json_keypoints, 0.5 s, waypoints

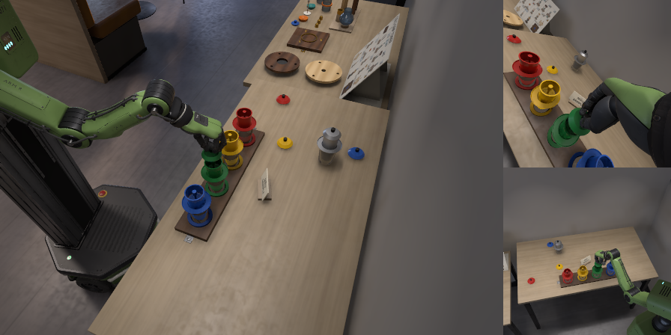R 652 -86 208, 0 0 -100, 98 21 0, 5, tips 15 36 124, 24 54 125, 6 57 125, -11 43 55. Base. Camera 860 -711 900, -9 63 -77, 99 14 0
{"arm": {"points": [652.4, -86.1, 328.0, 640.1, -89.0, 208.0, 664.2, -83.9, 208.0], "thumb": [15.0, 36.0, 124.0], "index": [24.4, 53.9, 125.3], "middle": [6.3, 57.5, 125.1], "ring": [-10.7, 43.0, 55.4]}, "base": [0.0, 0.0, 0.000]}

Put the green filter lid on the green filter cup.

{"arm": {"points": [651.7, -86.9, 315.6, 641.6, -89.1, 195.6, 661.2, -85.2, 195.5], "thumb": [15.7, 45.4, 121.3], "index": [23.1, 49.3, 123.6], "middle": [6.0, 53.0, 123.2]}, "base": [0.0, 0.0, -0.001]}
